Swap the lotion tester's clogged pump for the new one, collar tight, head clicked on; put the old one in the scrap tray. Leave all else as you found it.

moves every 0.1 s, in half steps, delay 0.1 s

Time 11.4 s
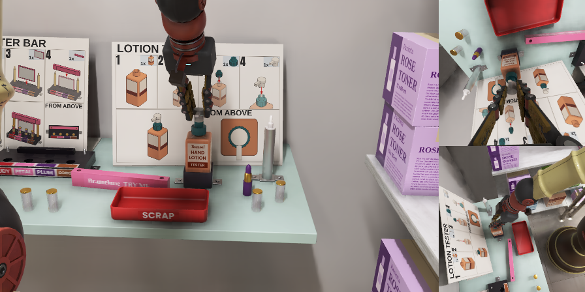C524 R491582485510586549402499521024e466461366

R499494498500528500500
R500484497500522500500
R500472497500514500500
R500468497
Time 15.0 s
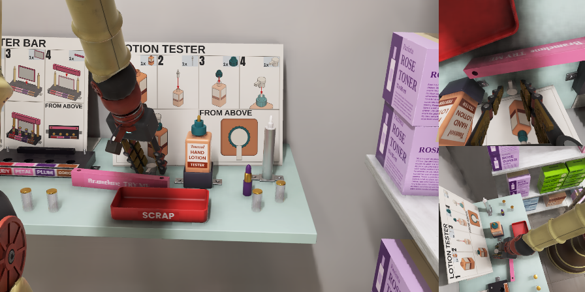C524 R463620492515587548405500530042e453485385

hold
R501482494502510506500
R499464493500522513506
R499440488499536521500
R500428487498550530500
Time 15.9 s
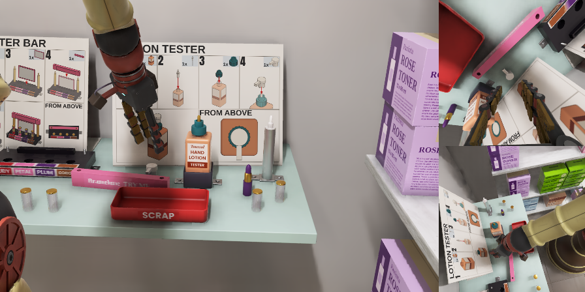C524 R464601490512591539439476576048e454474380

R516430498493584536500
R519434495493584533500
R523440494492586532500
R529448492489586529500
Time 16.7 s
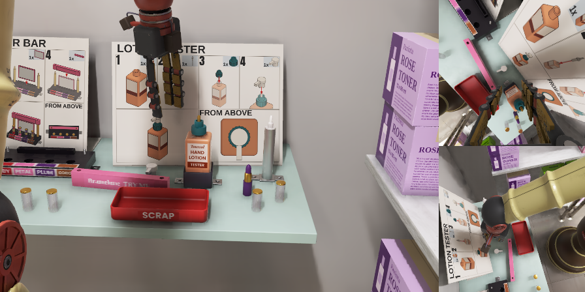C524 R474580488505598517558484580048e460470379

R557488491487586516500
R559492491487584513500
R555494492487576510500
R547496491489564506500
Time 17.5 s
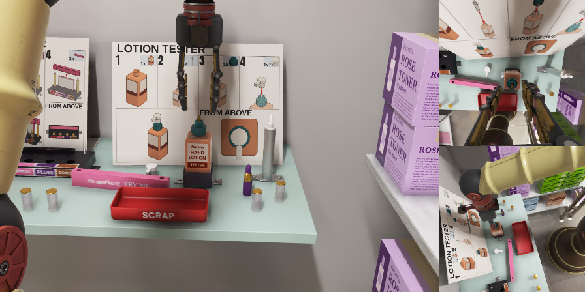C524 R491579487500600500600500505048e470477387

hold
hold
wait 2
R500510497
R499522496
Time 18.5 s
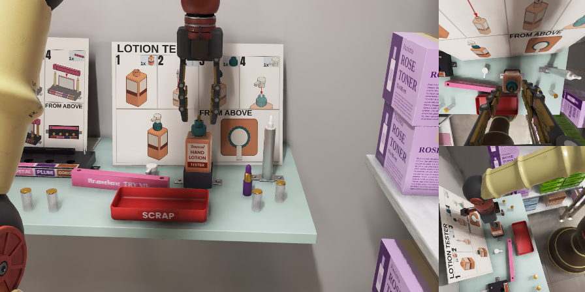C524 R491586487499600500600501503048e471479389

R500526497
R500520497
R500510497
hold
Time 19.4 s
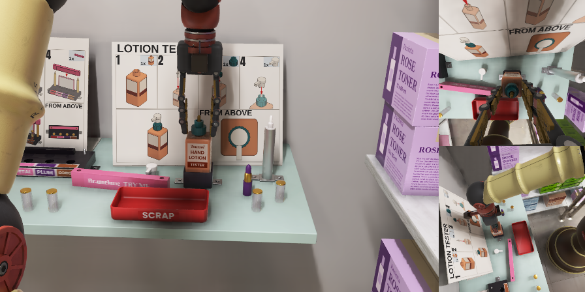C524 R491592487499600500600501503048e471482391

hold
R500496497500500500460
R500496497500500500462
hold
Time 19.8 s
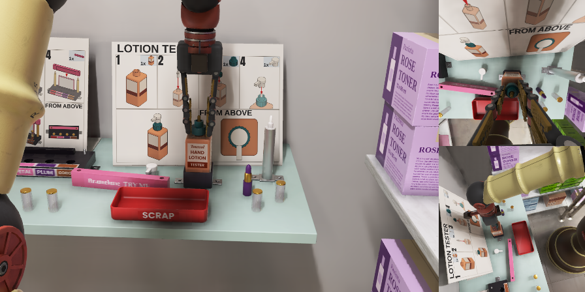C524 R491592486499600500600501503031e471482391

hold
hold
hold
hold
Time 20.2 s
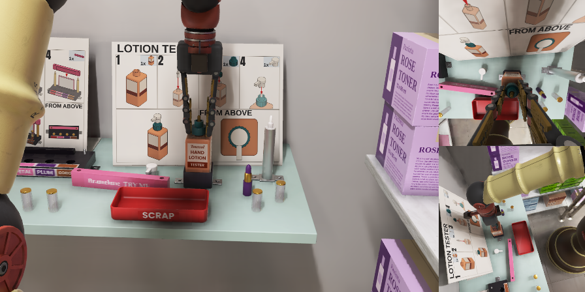C524 R491592486499600500600501503030e471482391

R500496497502454499500
R500496497502408499500
R500496497502384499500
R500496497500384500500
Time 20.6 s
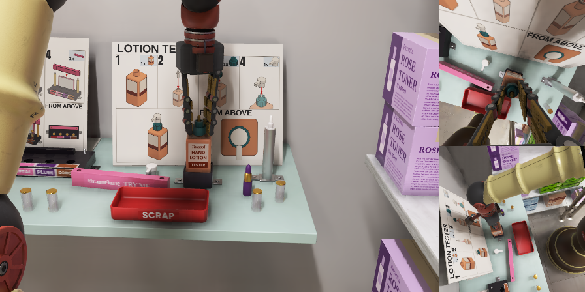C524 R491592486499600500591501542030e471482391

R500496497502384499500
R500496497502382499500
R500496497502382499500
R500496497502382499500
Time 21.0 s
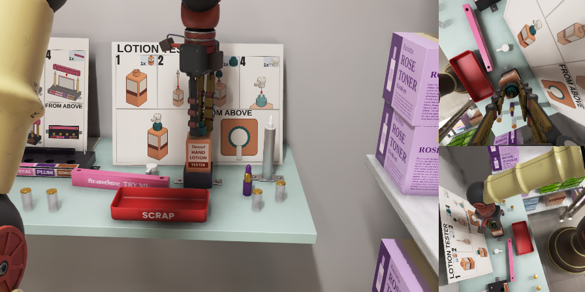C524 R491592486499600500531500595030e471482391

R500496497502382499500
R500496497502382499500
R499496498502382499500
R500496500502382499500
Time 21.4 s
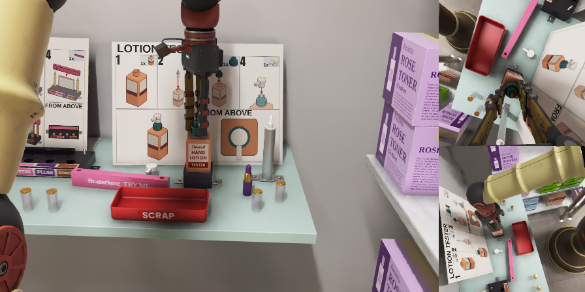C524 R491592486500600500460500592030e471482391

R500496500502382499500
R500496497500382500500
R500496497501382502500
R500496497501384502500
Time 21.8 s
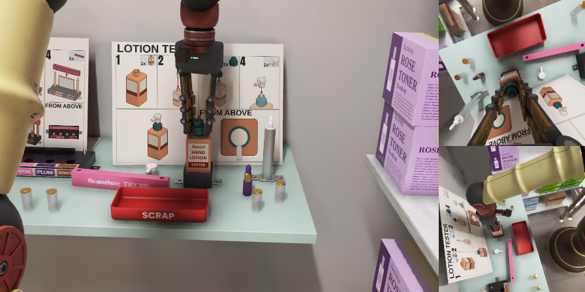C524 R491592486500600499402500522030e471482391

R500496497503384500500
R499496498502382499500
R499496498500382500500
R499496498500382500500
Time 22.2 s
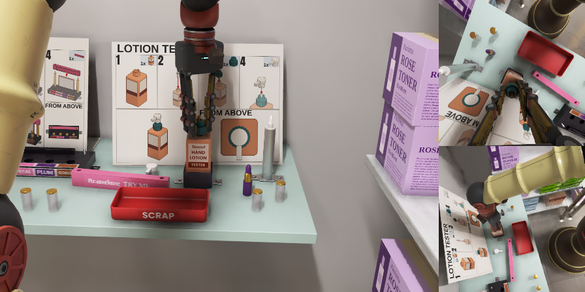C524 R491592486500600500418500443030e471481391

R500496497501382502500
R500496497501382502500
R500496497500382500500
R500496497500382500500
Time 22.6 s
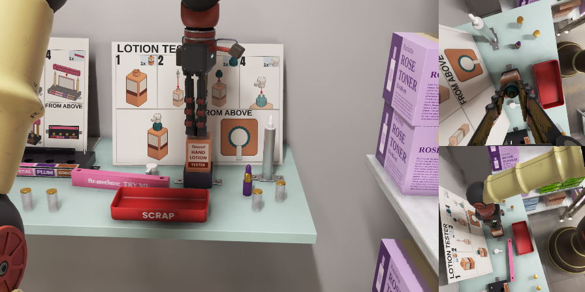C524 R491592487500600500486500401030e471482391

R500496497500382500500
R500496497500384500500
R500496497500382500500
R500496497500390500510
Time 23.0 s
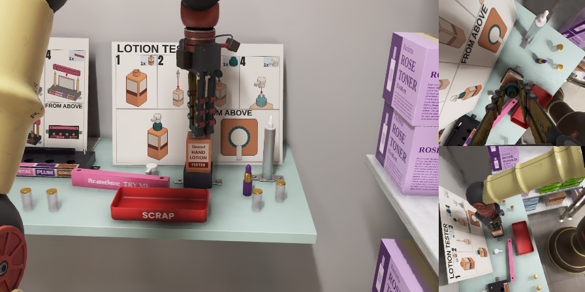C524 R491592487500600500564500423030e471482391

R500496497500428500508
hold
hold
R500496497500500500500
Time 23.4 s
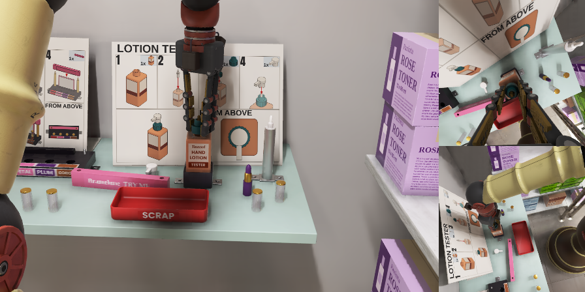C524 R491591487500600500590500456030e471482391

hold
R500496497500508500500
R500496497500546500500
R500496497500588500500
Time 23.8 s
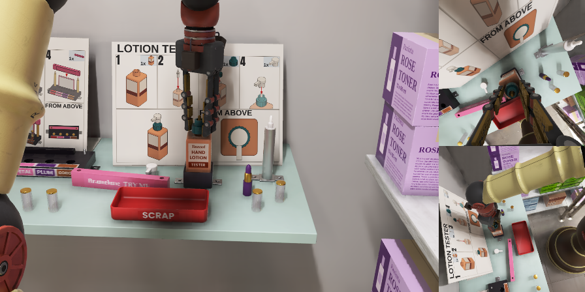C524 R491591487500600499588500452038e471482391

R500498497500612500500
R500498497500618500500
R500498497500618500500
R500496497500618500500
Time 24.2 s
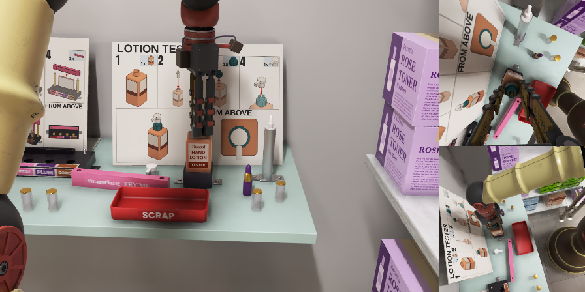C524 R491592487500600499529500404038e471482391

R500496497500618500500
R500496497500618500500
R500496497500616500500
R500496497500616500500
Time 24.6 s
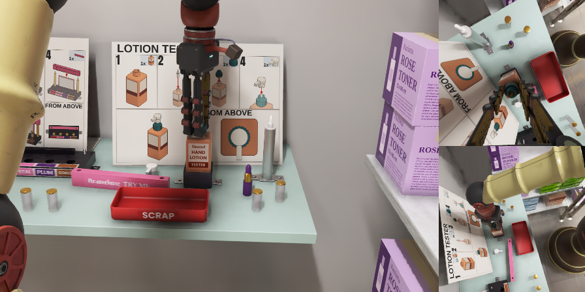C524 R491591486500600500458499409038e471481391

R500496497500618500500
R500496497501618502500
R500496497501618502500
R500498497500618500500
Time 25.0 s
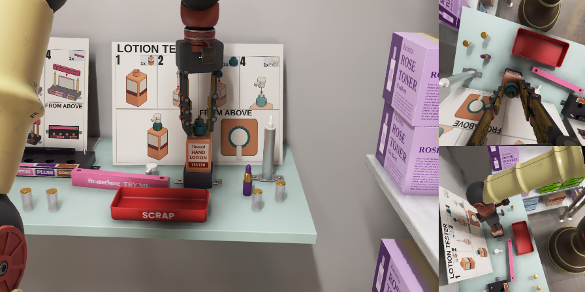C524 R491591487499600500402499479038e471481391

R500498497500618500500
R500498497500616500500
R500496497500616500500
R500496497500618500500
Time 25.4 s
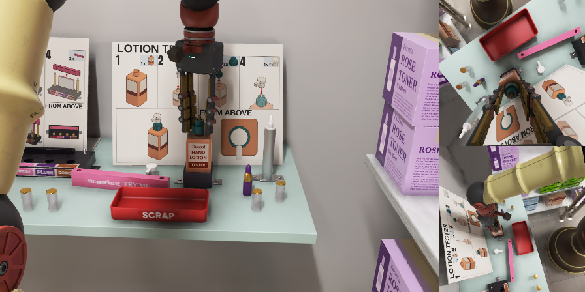C524 R491592486500600500418500558038e471481391

R500496497501618502500
R500496497501618502500
R500496497501618502500
R500496497500618500500
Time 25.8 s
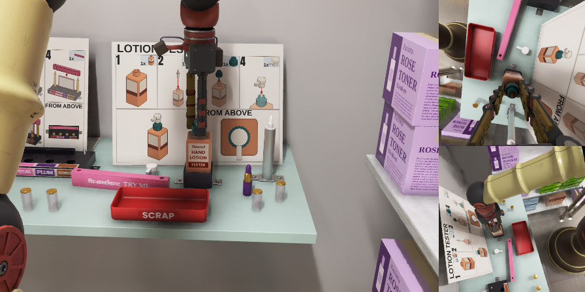C524 R491591486500600500488500599038e471481391

R500496497500616500500
R500496497501616502500
R500496497501618502500
R500498497501618502500
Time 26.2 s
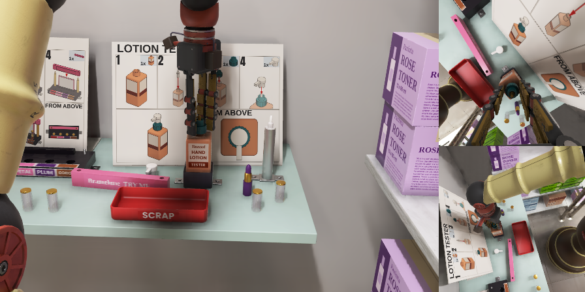C524 R491591486500600500565500576038e471481391

R500498497500618500500
R500498497498610501500
R500496497500572500500
hold
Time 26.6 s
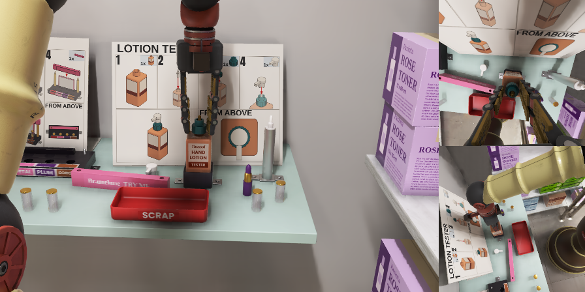C524 R491591486499600500600501508038e471481391

R500496497500504500500
R500496497500500500462
hold
hold
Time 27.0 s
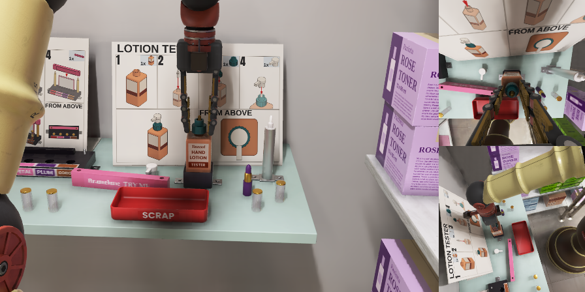C524 R491591486500600500600500502038e471481391

hold
hold
hold
hold
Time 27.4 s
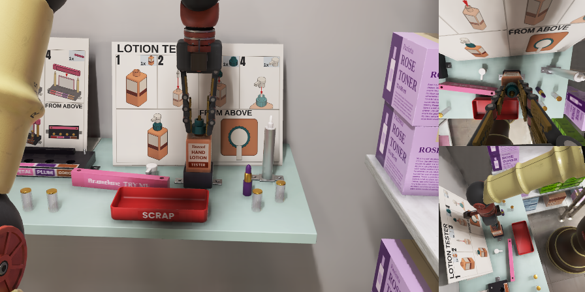C524 R491591486500600500600500502030e471481391

hold
hold
hold
R500496497500454500500
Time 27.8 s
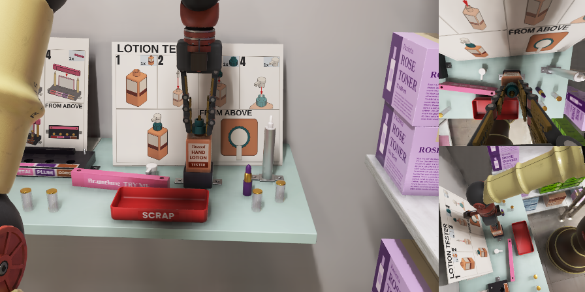C524 R491591486500600500600500502030e471481391

R500496497500408500500
R500496497500384500500
R499496498500382500500
R499496498500382500500
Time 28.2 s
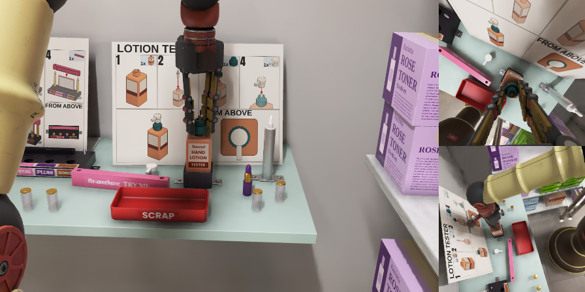C524 R492591486500600500580500559030e471481391

R499496498500382500500
R500496497500382500500
R500496497500382500500
R500496497500382500500
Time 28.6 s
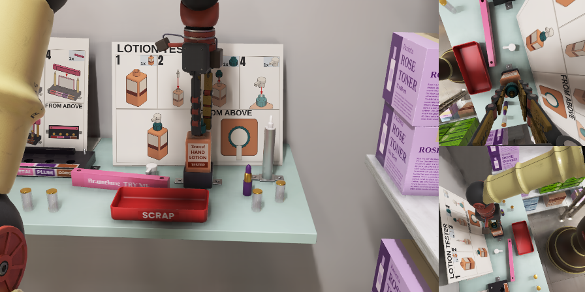C524 R491591487500600500510500599030e471481391

R500496497500382500500
R500496497500382500500
R500496497500382500500
R500496497500384500500
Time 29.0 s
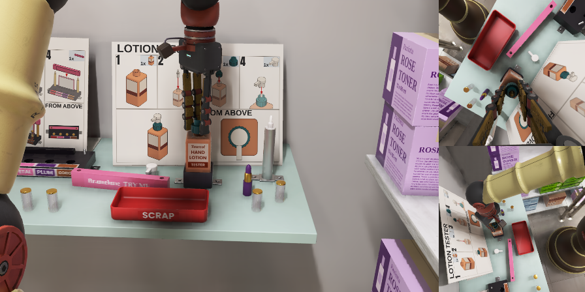C524 R491591487500600500441500581030e471481391

R500496497502384499500
R500496497502382499500
R500496497502382499500
R500496497500382500500
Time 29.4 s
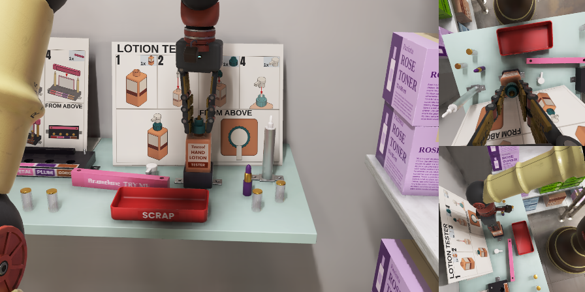C524 R491591487500600500400500502030e471481391

R500496497500382500500
R500496497502382499500
R500496497502382499500
R500496497502382499500
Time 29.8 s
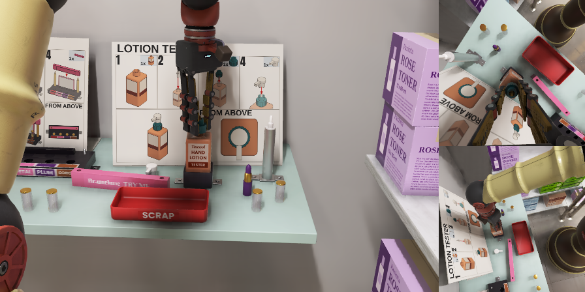C524 R491591486500600500431500427030e471481391

R500496497500382500500
R500496497500382500500
R500496497500382500500
R500496497502384499500
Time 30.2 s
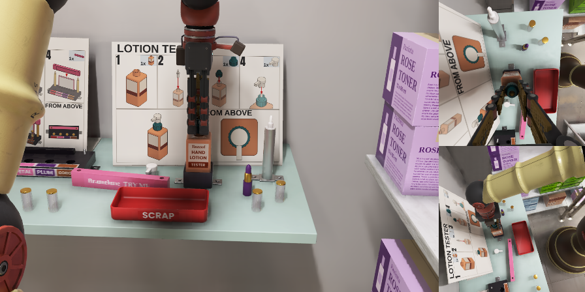C524 R491591487500600500507500400030e471481391

R500496497502384499500
R500496497502382499500
R500496497500388500510
R502496499500428500508
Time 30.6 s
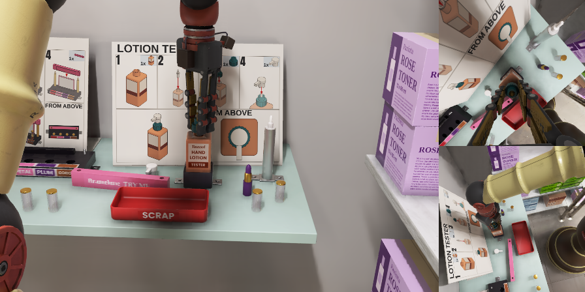C524 R491591486500600500578500438030e471481391

R502496499501472502500
R500496497
hold
R500496497500500500500
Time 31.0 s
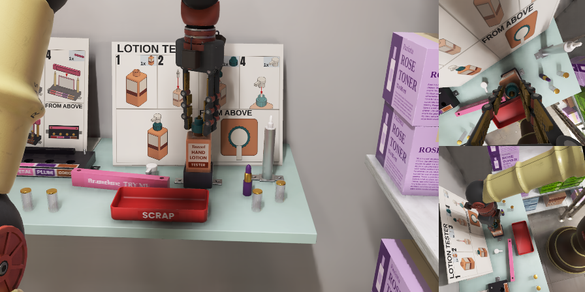C524 R491591487499600500590501456039e471481391

R500496497500508500500
R500498497500546500500
R500498497500588500500
R500496497500612500500
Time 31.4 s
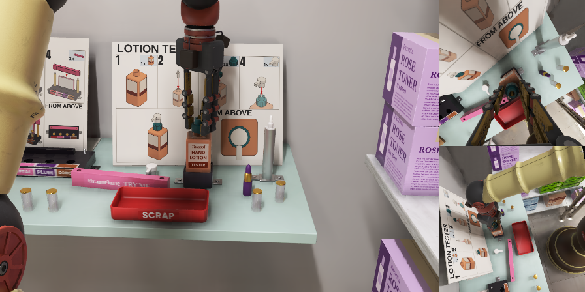C524 R491591487499600500584500446038e471481391

R500496497500618500500
R500496497500618500500
R500498497500618500500
R500496497500618500500
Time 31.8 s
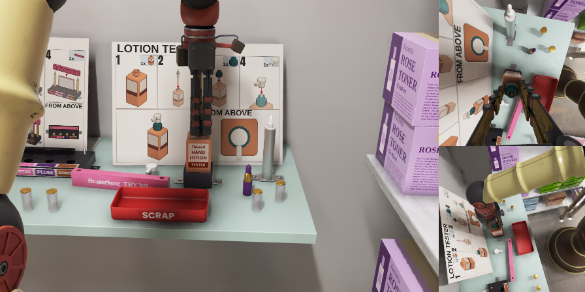C524 R491591486500600500509500400038e471481391

R500496497500618500500
R500496497501616502500
R500498497501616502500
R500498497500618500500
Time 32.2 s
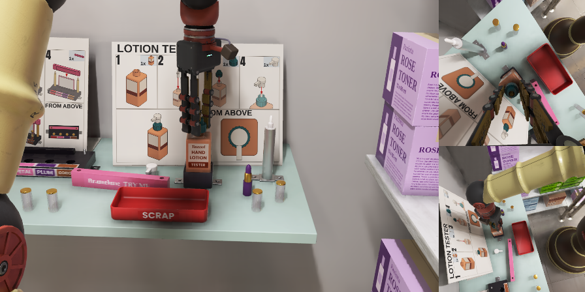C524 R491591486500600500433500426038e471481390

R502496499498618501500
R502496499500618500500
R500496497501618502500
R499496496501618502500
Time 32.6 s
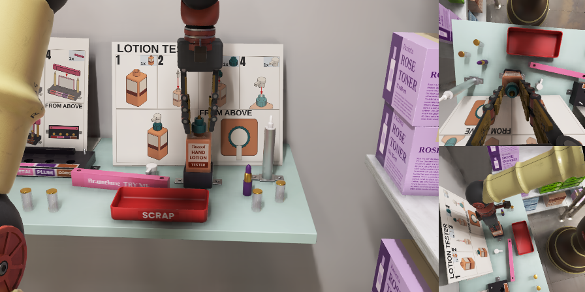C524 R492591487500600500400500500038e471481391

R500496497500616500500
R500496497498616501500
R499498498500618500500
R500498497501618502500
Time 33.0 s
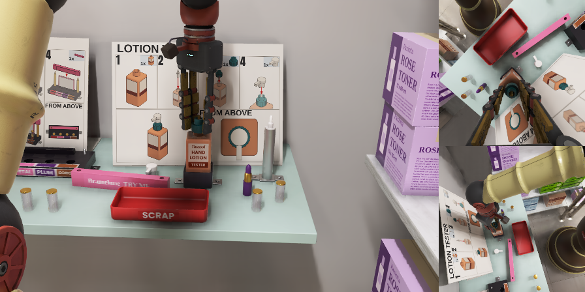C524 R491591487500600500432500574038e471481391

R500496497501618502500
R502494496501618502500
R500496497500618500500
R500498497500616500500
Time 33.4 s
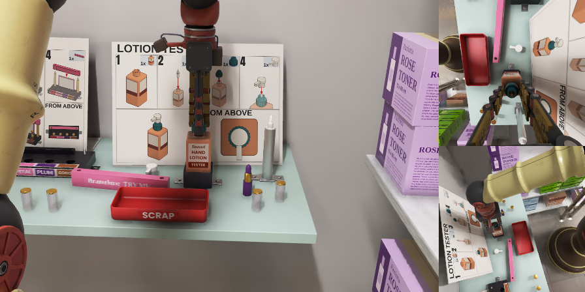C524 R491591486500600500509500600038e471481390

R499498498500616500500
R500496497501618502500
R500496497501618502500
R502496496501618502500
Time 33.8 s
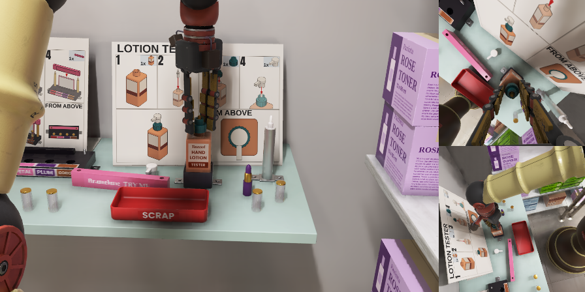C524 R491591487500600500579500561038e471481391

R500496497500610500500
R500496497500572500500
hold
hold
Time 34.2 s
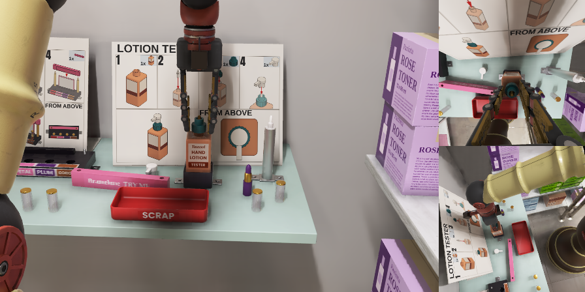C524 R491591486500600500600500503038e471481390

R500498497500500500462
hold
hold
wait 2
R500496497
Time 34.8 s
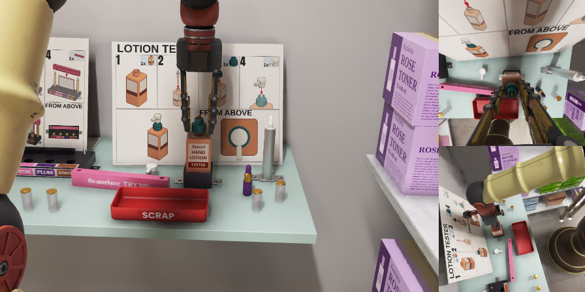C524 R491591486500600500600500502034e471481391

hold
hold
hold
hold
